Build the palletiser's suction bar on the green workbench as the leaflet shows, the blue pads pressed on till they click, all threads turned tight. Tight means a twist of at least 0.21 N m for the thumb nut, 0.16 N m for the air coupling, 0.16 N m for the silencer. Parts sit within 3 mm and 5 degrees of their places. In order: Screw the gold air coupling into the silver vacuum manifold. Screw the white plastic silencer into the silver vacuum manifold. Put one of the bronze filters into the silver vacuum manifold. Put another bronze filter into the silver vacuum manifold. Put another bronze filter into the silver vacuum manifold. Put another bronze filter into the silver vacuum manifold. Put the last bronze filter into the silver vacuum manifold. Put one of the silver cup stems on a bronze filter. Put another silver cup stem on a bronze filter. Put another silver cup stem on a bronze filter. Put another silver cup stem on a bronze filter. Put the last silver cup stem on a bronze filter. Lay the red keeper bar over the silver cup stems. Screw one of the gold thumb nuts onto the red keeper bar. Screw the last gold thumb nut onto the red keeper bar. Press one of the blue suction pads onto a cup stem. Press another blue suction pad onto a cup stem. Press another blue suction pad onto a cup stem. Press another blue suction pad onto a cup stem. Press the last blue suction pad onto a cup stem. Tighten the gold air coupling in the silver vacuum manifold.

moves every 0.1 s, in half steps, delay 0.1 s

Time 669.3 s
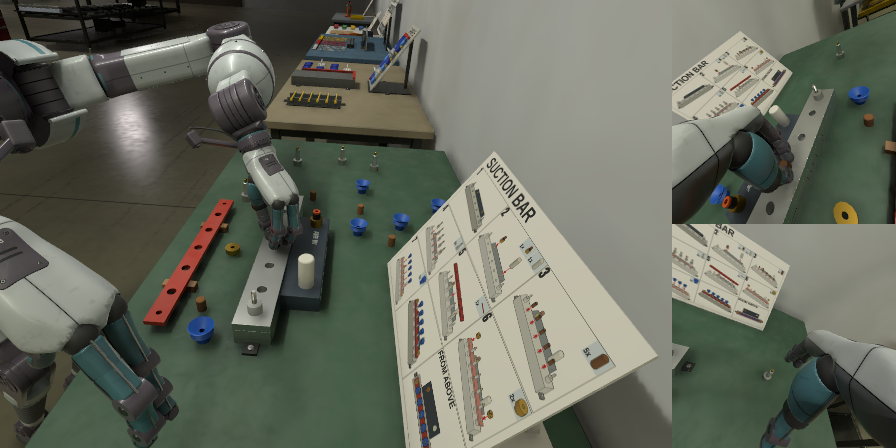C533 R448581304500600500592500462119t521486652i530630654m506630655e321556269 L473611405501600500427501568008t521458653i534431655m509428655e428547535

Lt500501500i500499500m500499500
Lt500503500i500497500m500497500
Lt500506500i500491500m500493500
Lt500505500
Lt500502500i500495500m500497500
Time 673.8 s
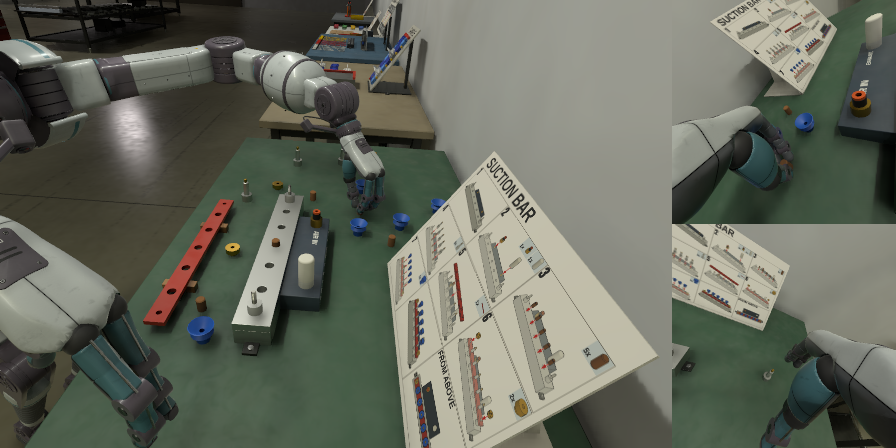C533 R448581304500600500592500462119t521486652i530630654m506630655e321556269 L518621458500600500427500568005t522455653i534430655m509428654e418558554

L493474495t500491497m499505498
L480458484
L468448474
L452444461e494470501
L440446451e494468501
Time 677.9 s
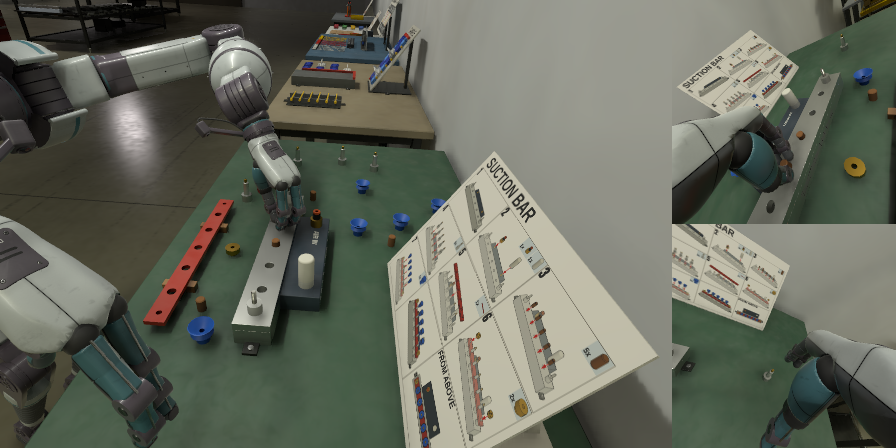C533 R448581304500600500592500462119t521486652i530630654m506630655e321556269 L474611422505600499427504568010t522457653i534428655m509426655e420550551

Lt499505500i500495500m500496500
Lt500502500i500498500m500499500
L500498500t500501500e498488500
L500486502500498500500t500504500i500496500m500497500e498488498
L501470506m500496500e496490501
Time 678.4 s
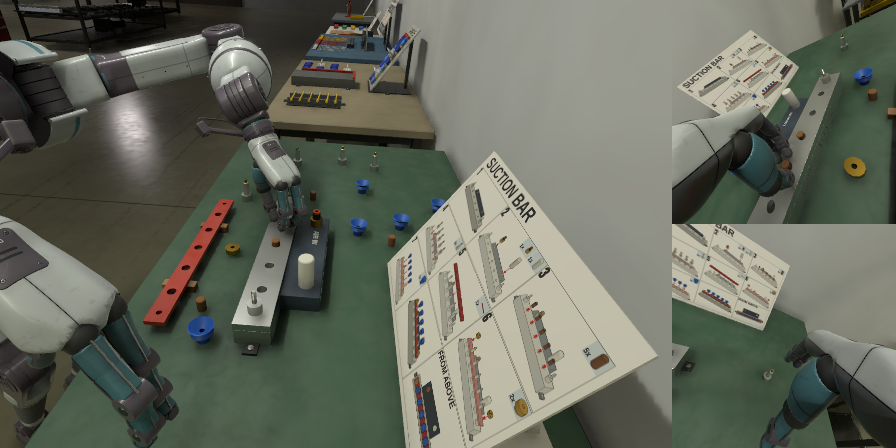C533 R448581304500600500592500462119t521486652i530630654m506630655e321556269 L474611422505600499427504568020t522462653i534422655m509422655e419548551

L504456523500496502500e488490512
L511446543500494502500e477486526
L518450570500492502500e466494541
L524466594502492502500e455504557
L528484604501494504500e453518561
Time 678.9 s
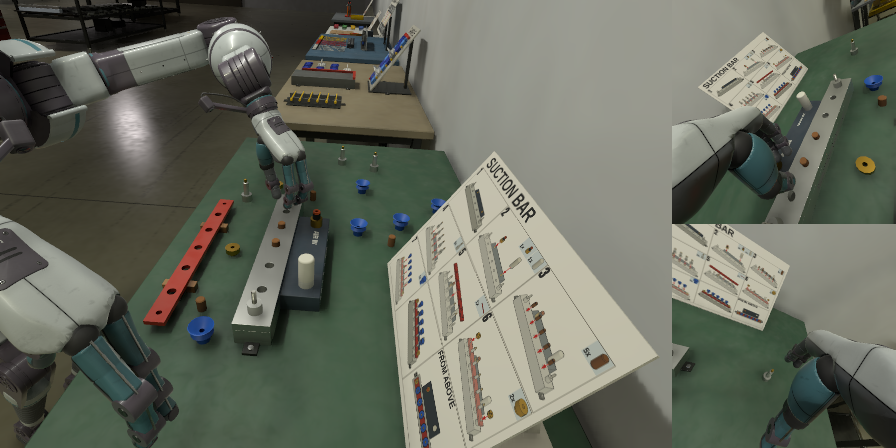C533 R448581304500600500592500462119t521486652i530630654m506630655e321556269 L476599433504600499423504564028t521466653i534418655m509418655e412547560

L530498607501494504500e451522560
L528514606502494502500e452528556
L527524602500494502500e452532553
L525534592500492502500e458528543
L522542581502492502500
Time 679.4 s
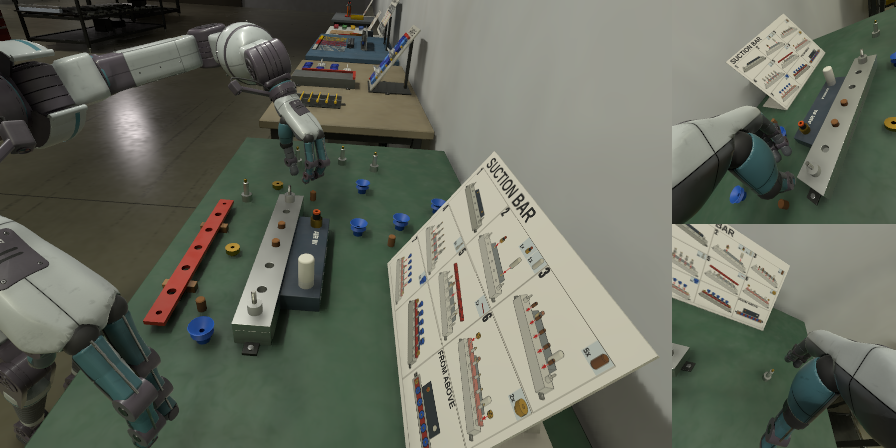C533 R448581304500600500592500462119t521486652i530630654m506630655e321556269 L484602461502600499420502560028t521466653i534418655m509418655e399554574

L516544560502494502500
L512544539502494502500
L507534519502494500500
L503524509502494500500
L500510502
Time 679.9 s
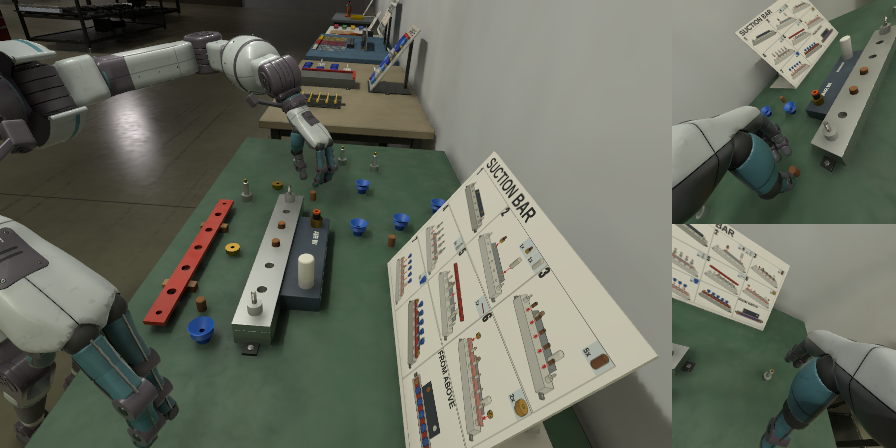C533 R448581304500600500592500462119t521486652i530630654m506630655e321556269 L487612473500600500417500555028t521466653i534418655m509418655e396559578

L500504500500500500500
hold
hold
L503518496t500497500i500502500m500503500
L505534495t500494500i500505500m500506500
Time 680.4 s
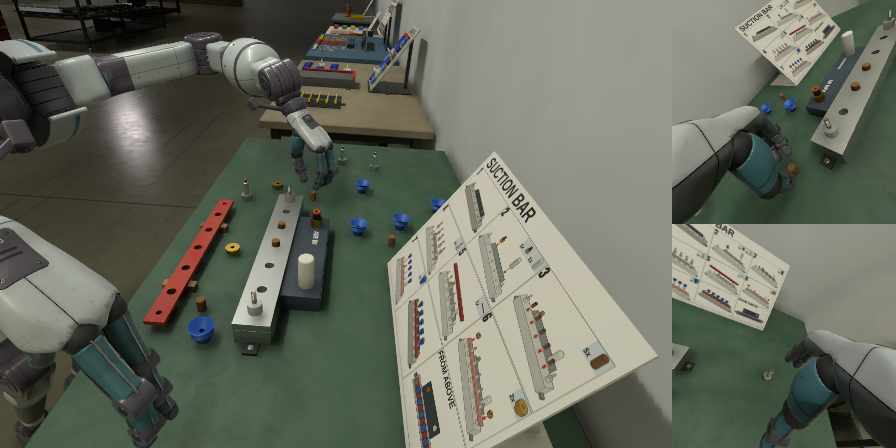C533 R448581304500600500592500462119t521486652i530630654m506630655e321556269 L487614473500600500416500555027t521466653i534418655m509418655e396559578

L505536495t500494500
L502526498t500495500i500505500m500506500
L500518500t500495500i500505500m500506500
L500510500t500496500i500505500m500506500
L500504500t500495500i500505500m500506500e498494500
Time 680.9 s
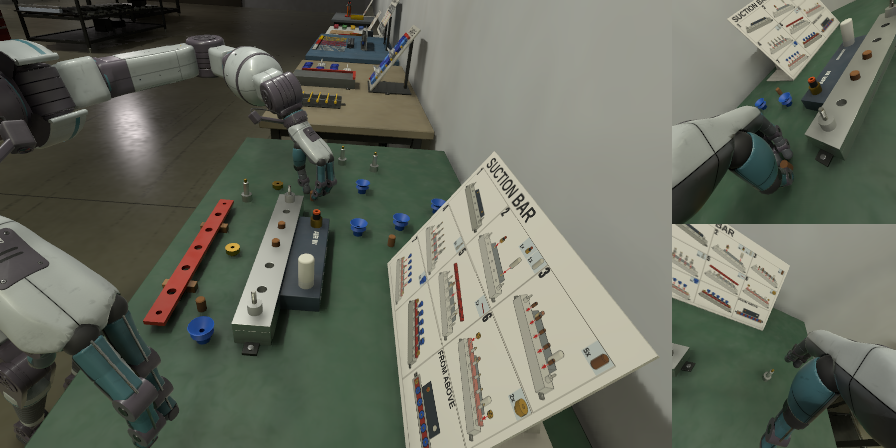C533 R448581304500600500592500462119t521486652i530630654m506630655e321556269 L488621472500600500416500555010t522458654i534426655m509427655e397561577

L500502500t500500499i500506500m500501499
Lt500499500i500501500m500502499
L500502500t500494498i499502499m500503498
Lt501489497i499502498m500505498
Lt501490497
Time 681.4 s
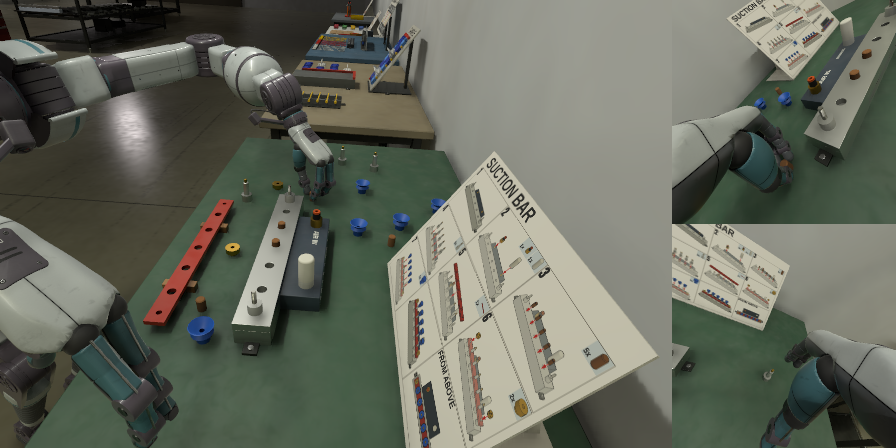C533 R448581304500600500592500462119t521486652i530630654m506630655e321556269 L488621472500600500416500555006t522456653i534429655m509430654e397560577

Li499504499
Lt500493498
hold
hold
L500486500
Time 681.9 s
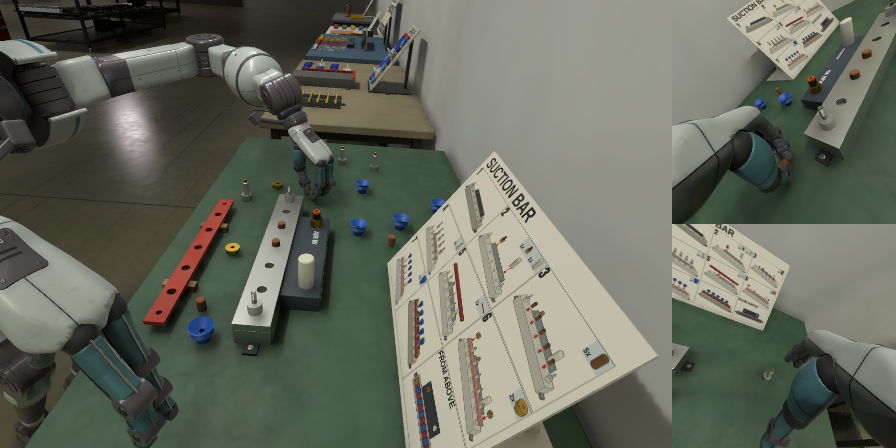C533 R448581304500600500592500462119t521486652i530630654m506630655e321556269 L488621472500600500416500555006t522455653i534429655m509430654e397560577

L498470498
L497448493
L494434487
L489420470e510470488
L482416454e520464477
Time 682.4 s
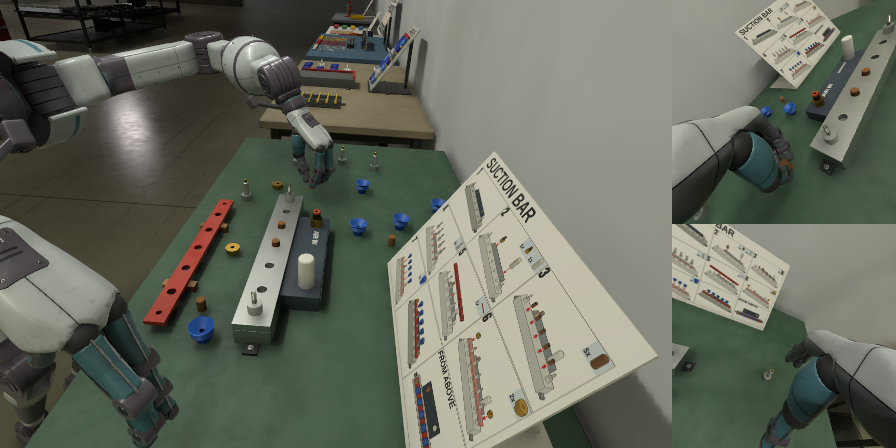C533 R448581304500600500592500462119t521486652i530630654m506630655e321556269 L486607469500600500416500555006t522455653i534429655m509430654e398556576

L475424435e528464470
L469442421e537474462
L467468409e544484455
L466494407
L468526417t501491497i499505498m499505498
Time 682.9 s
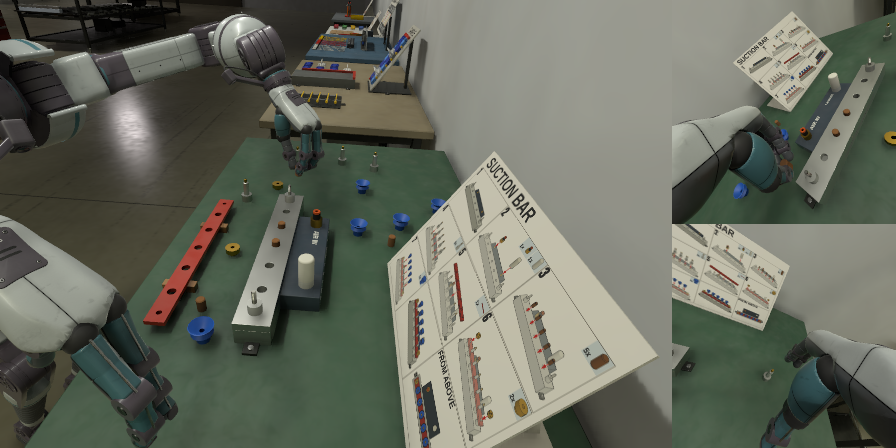C533 R448581304500600500592500462119t521486652i530630654m506630655e321556269 L478595448500600500416500555006t522455653i534429655m509430654e407550566

L475544433t501489497
L485554459i499506498m499506498
L492552478
L495540493t501491497i499505498m500505498e505510497
L498526498t500493498i499504499m500503499e500500500
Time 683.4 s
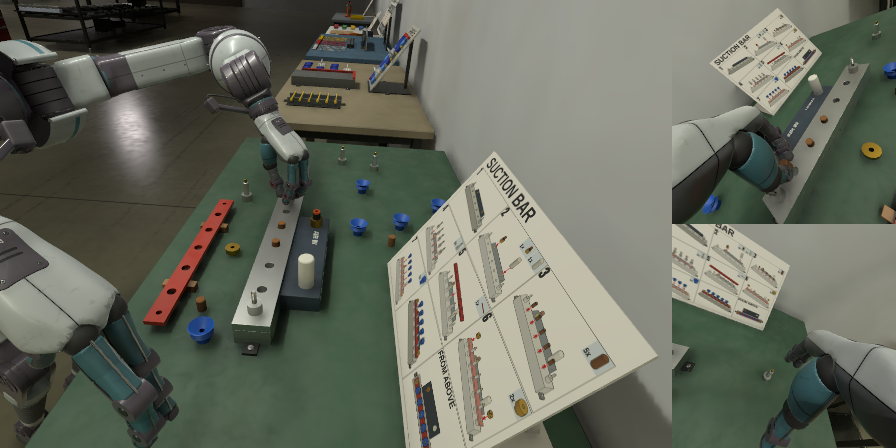C533 R448581304500600500592500462119t521486652i530630654m506630655e321556269 L474607438499600501416499555004t522455653i534429655m509431655e413552560

Le500502500
hold
hold
hold
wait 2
L500502502497500493500
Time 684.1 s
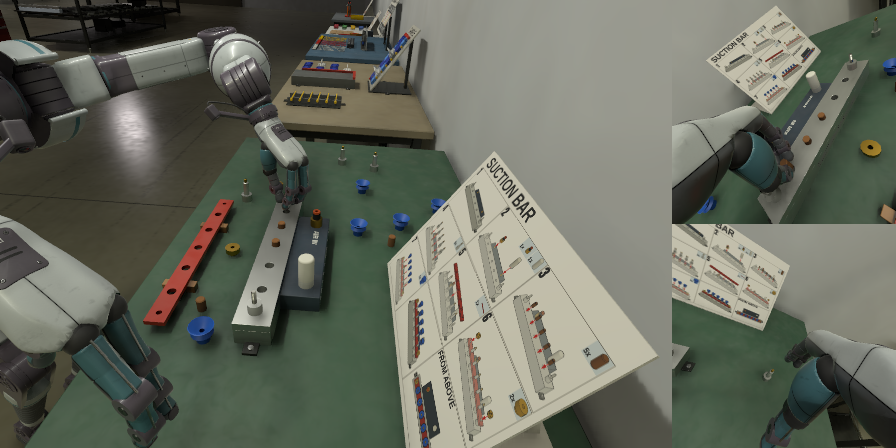C533 R448581304500600500592500462119t521486652i530630654m506630655e321556269 L474608438500600500416500555005t522455653i534429655m509430655e413552560

L499504504494500489500
L497506506
L500506502
L500508498
L500510498
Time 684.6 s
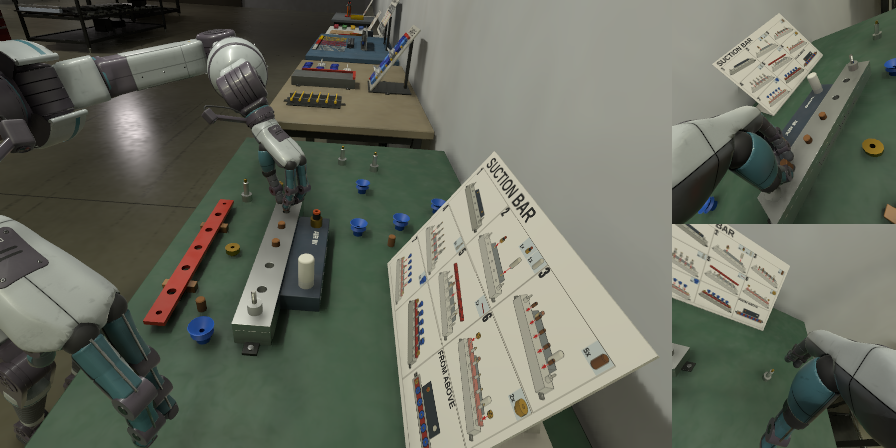C533 R448581304500600500592500462119t521486652i530630654m506630655e321556269 L474609438505600497416505555005t522455653i534429655m509430655e411555563

L500512500
L500512502
L500510502
L500504500
hold
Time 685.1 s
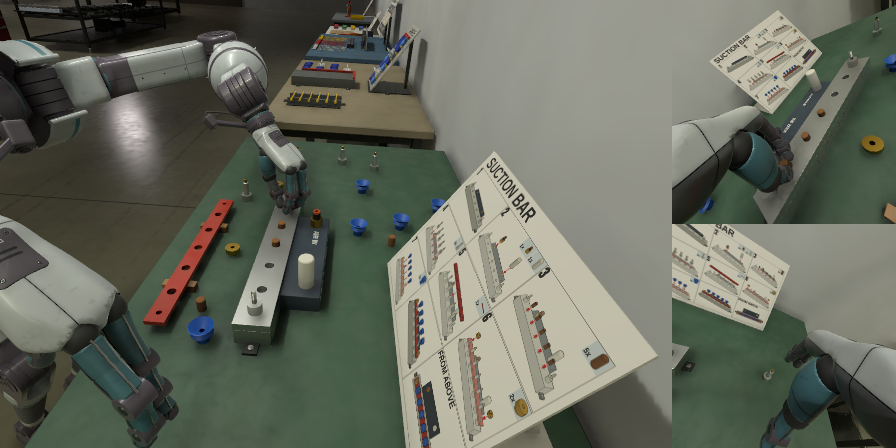C533 R448581304500600500592500462119t521486652i530630654m506630655e321556269 L474612438504600497416505555005t522455653i534429655m509430655e411556563

hold
Lt500497499i499502499m500502499
L500500500t501500500i500499500m500501500
L500498500t500501500m500499500
Li500499500
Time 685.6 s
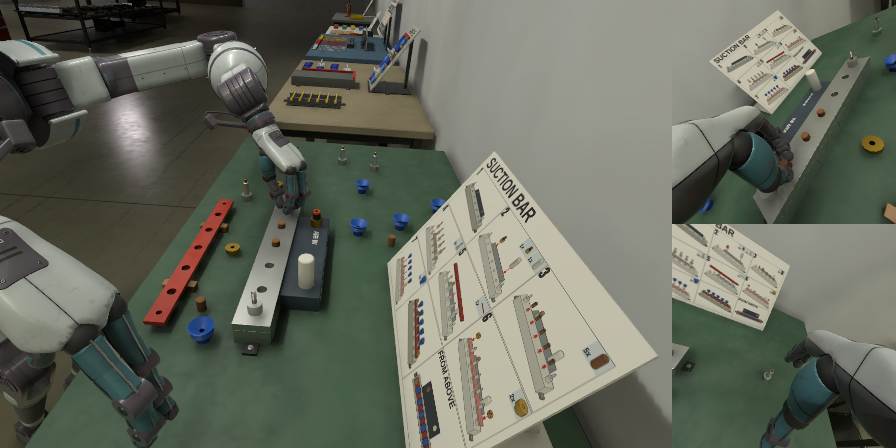C533 R448581304500600500592500462119t521486652i530630654m506630655e321556269 L474612438504600498416505555007t522456653i534428655m509430655e411555563

L500498500t500501500i500499500m500498500
Lt500501500i500499500m500498500
Lt500505500i500495500m500494500
Lt500505500i500495500m500493500
Lm500495500
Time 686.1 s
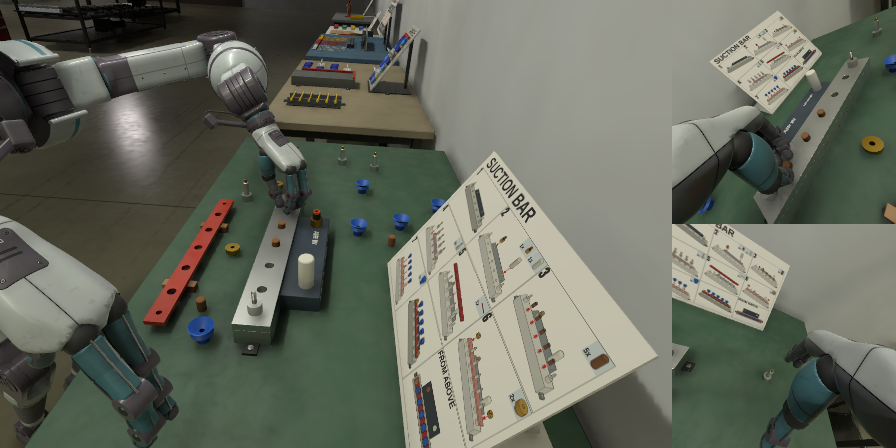C533 R448581304500600500592500462119t521486652i530630654m506630655e321556269 L474611438504600498416505555016t522461653i534423655m509424655e411555563

Lt500501500i500499500
hold
Ri502500500m501500500
Ri503500500m502500500
Ri503500500m503500500
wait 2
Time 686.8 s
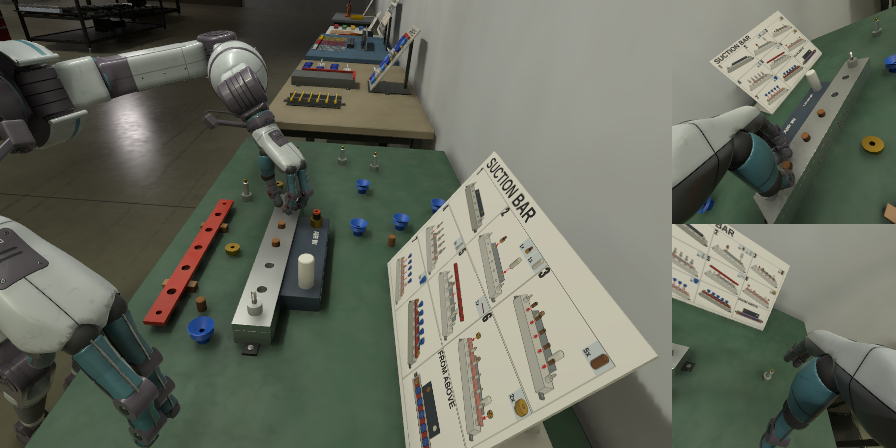C533 R448581304500600500592500462119t521486652i533629654m508630655e321556269 L474611438504600498416505555019t522462653i534422655m509422655e411555563

hold
hold
R488502508500498500500t500501500i500496501m500498500 L498486502500502500500
R480502519500496500500t500505501i500492501m500495500 L497470508500504500500e491484506
R487506540500494500500t500508501i501489501m500492500 L490452521502508502500
R501510563500492500500t500510501i501489500m500490500 L481442537502510502500
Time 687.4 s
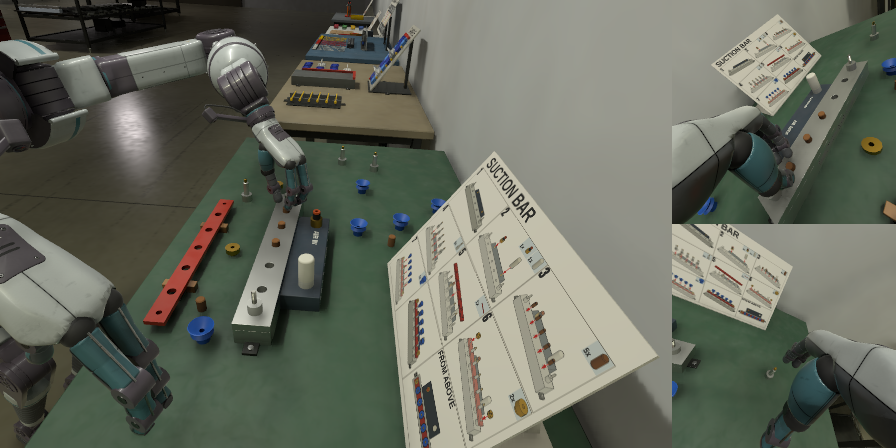C533 R446582308500600500593500464112t522491653i533621655m509626654e320557269 L473606440504600498418505557019t522462653i534422655m509422655e409553564

R520516583500490500500t500510501i500490500m500489500e544494514 L474440558502512502500
R536518596500490500500t500511500i500490500m500489500e559490521 L469440574502512502500
R544516597500490500500t500511500i500490500m500489500 L463442583502512502500
R548518596500490500500t500511500i500489500m500489500 L460446586501512504500
R551518592500490500500t500510500i500489500m500489500e579498536 L461454583501512504500e438530552
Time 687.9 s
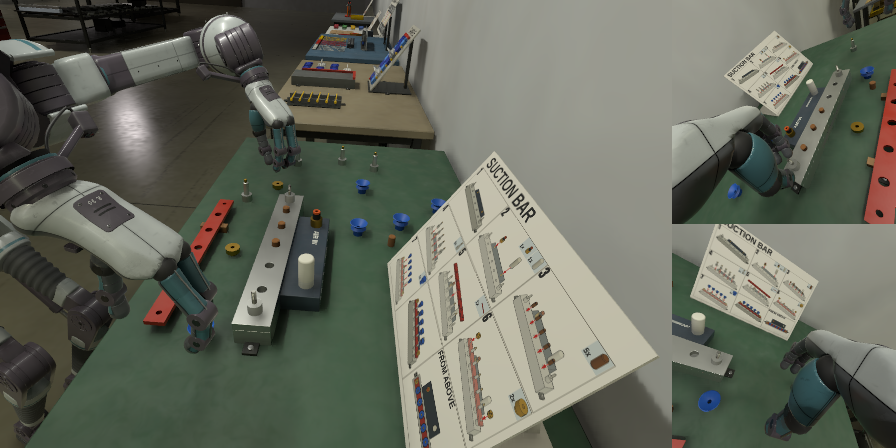C533 R455586332500600500596500473079t522507653i534605655m509609654e336556275 L464590459503600499425503566019t522462653i534422655m509422655e394555579

R555518591500492500500t500511500i500489500m500488500e580496540 L464462577501510504500
R557516589500492500500t500510500i500489500m500488500e576496542 L470472566503510505500
R557518589502490500500t500510500i500489500m500488500e575498546 L477478551503512505500
R558518587500490498500t500509500i500489500m500489500e573504547 L484486534501510504500
R558522585500490498500t500509500i500494500m500489500e572506551 L492492523502508502500
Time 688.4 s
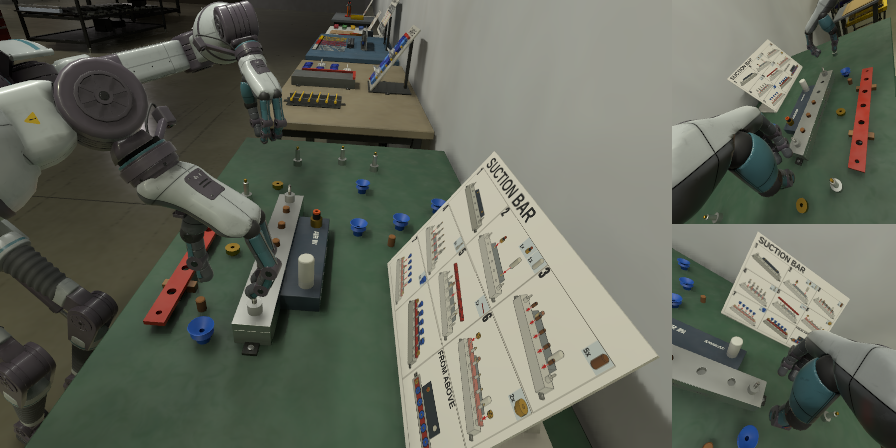C533 R470591356499600500598501481046t522522653i534588655m509590655e357555287 L457583474501600499432501573019t522462653i534422655m509422655e383560587

R560522586500490498500t500510500i500495500m500495500e572506555 L498496512
R562518586500490498500t500509500m500495500e569502559
R562520586500492498500t500507499i499493499m500496499e568506563
R564516584500492498500t500500499i500499500m500499500e566504566
R563520582500490498500t500501500m500499500e563510568
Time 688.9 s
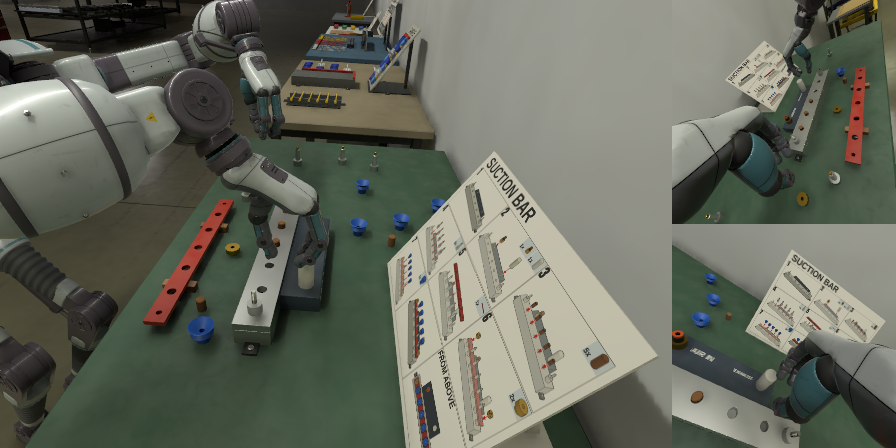C533 R487596379499600500599501489027t522534653i533580654m509582654e376556303 L457582476500600500433500574019t522462653i534422655m509422655e382560588

R565520582500490498500e561510572
R567522581500490498500e558510575
R567522579500492498500
R569522579500492498500
R572522578500490498500
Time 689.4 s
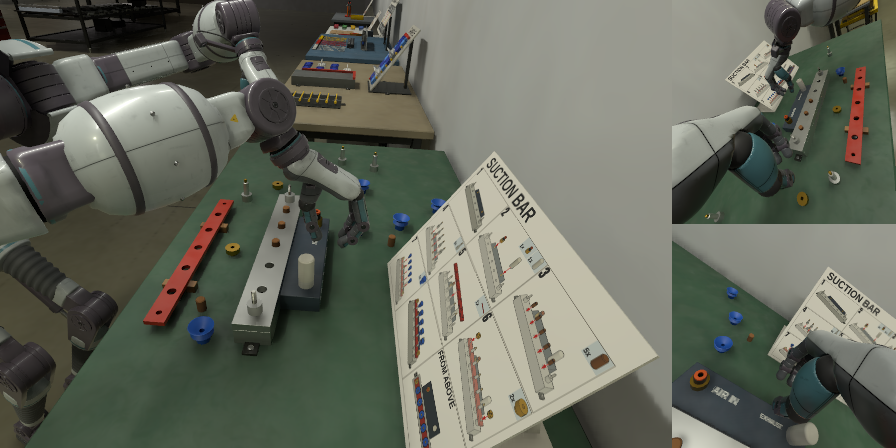C533 R504602401498600500600502498028t522534653i534582655m509582654e392559325 L457582476500600500433500574019t522462653i534422655m509422655e382560588

R574524574501490496500e549516592
R575524570499492496500e542512595
R572522561499492496500e536512594
R568524553501490496500e531516589
R561522537501490496500 L498500500
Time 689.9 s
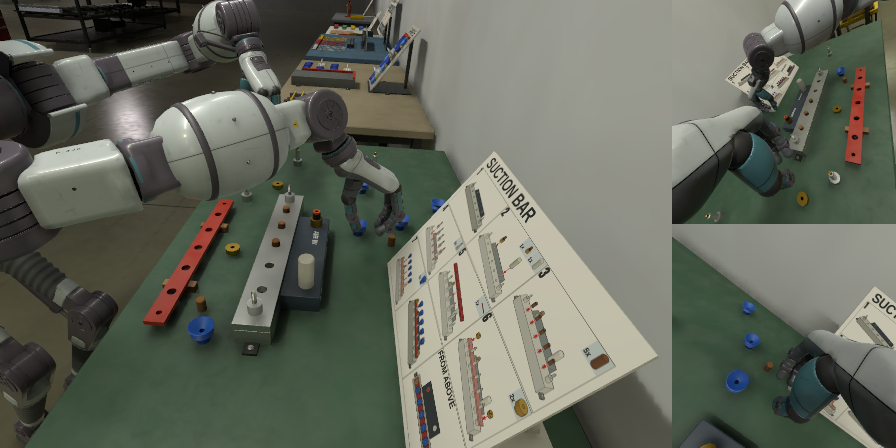C533 R524608418499600500600501507028t522534653i534582655m509582654e403563351 L457582476500600500433500574019t522462653i534422655m509422655e382560588

R551520523500492498500
R537514511500494498500
R524508504499494496500
R511504498
hold
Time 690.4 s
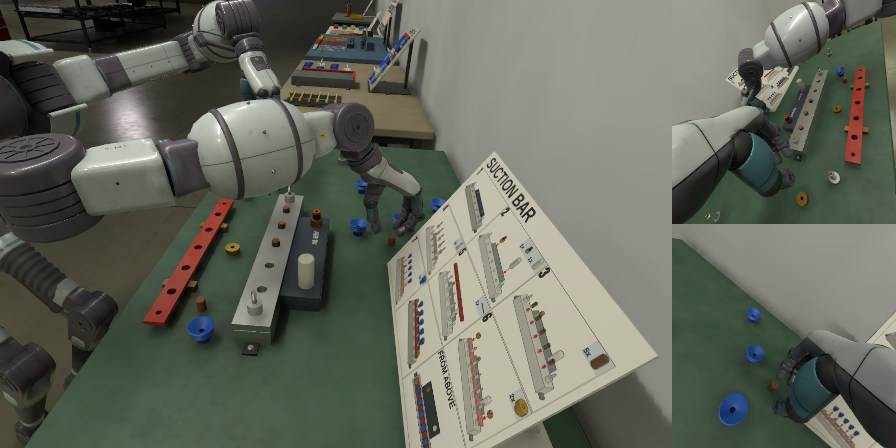C533 R532612422500600500599500513028t522534653i534582655m509582654e406566362 L456582476500600500433500574019t522462653i534422655m509422655e382560588

hold
hold
hold
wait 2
R502498502
hold
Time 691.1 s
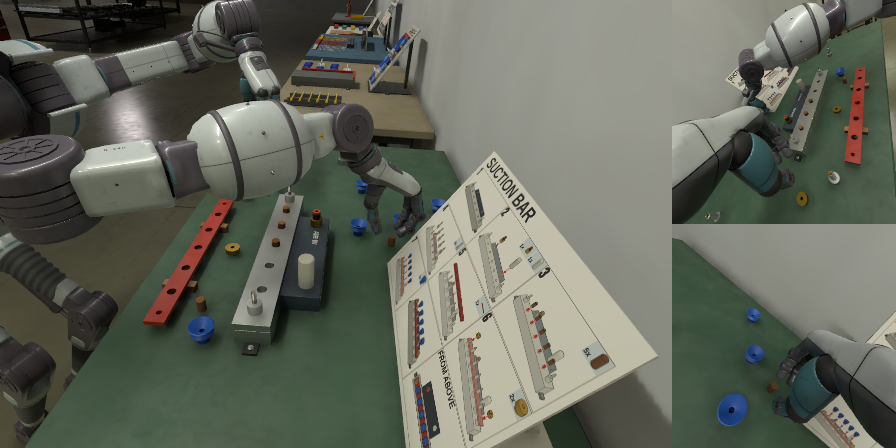C533 R532612422500600500599500513028t522534653i534582655m509582654e406566362 L456582476500600500433500574019t522462653i534422655m509422655e382560588

hold
hold
hold
R507502505
R514504511
R510504510
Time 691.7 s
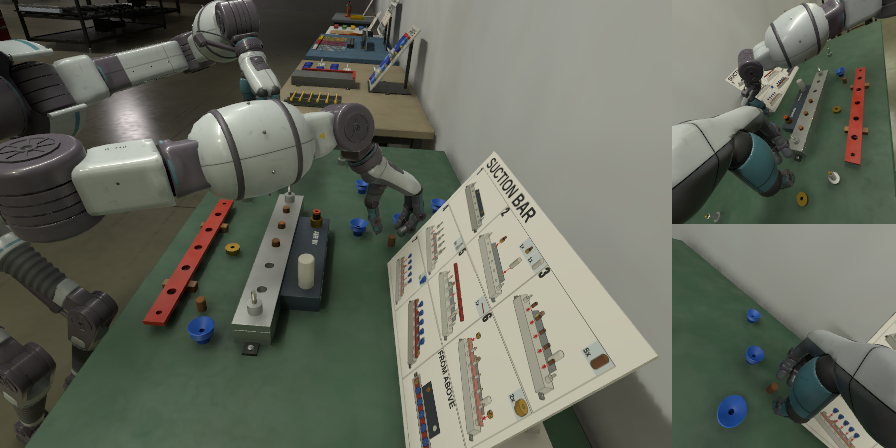C533 R533612423500600500599500513028t522534653i534582655m509582654e407567365 L456582476500600500433500574019t522462653i534422655m509422655e382560588

R503502505
R500500500500500500500
hold
hold
R502516502t500502500i500497500m500499500
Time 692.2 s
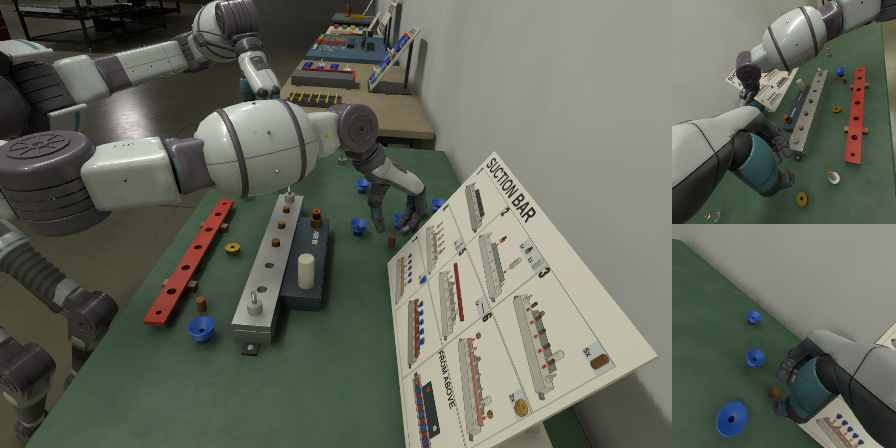C533 R534612424500600500599500513028t522534653i534582655m509582654e407567367 L456582476500600500433500574019t522462653i534422655m509422655e382560588

R504530503t500505500i500494500m500495500
R504534503i500494500
R502524500t500505500i500494500m500495500
R500514500t499505500i500494500m500495500
R500508500i500494500m500495500
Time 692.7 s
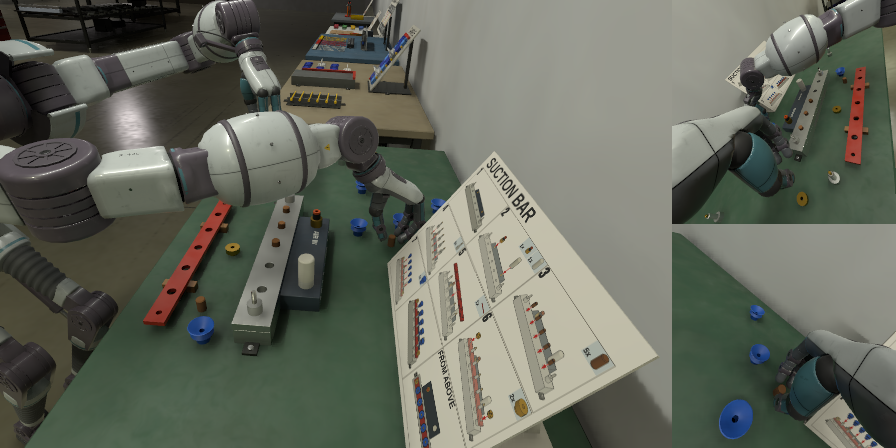C533 R535618424500600500599500513016t522539653i534575655m509576654e407570367 L456582476500600500433500574019t522462653i534422655m509422655e382560588

R500506500t500505500i500493500m500495500
Rt500505500i500493500m500495500
Rt500501500i500495499m500495500
Rt500504499m500499499
Rt501509497i499497498m500498498
